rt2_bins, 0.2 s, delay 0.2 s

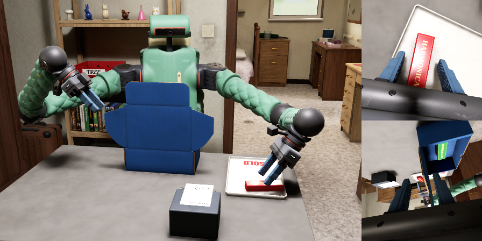R 862 -238 230, 13 66 -74, -98 19 0, 40. L 1035 292 47, 0 -56 -83, -100 0 0, 59. Base. Camera 2054 12 550, -95 2 -30, 2 100 -1

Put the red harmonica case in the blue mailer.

0 128 128 128 128 128 128 163 128 128 126 128 128 128 118 128 128 128
